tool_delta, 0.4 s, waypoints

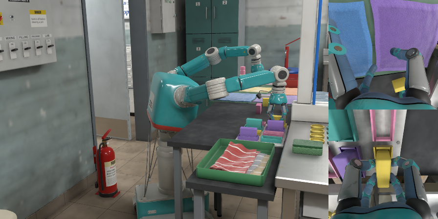R 517 458 1619, 0 100 1, 93 0 37, 33, tips 0 -23 122, 23 0 122, 0 24 122, -24 0 122. L 604 398 2285, 19 98 7, 92 -21 33, 43, tips 0 28 123, 97 0 108, 0 -29 123, -96 0 108. Base. Camera 509, -1 24 97, 100 3 0

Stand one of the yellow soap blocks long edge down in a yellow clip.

R498501512500500500485t500529482i459499469m500460467r541499468 L499500500500500500501t500500500i500500500m500500500r500500500 B500500500
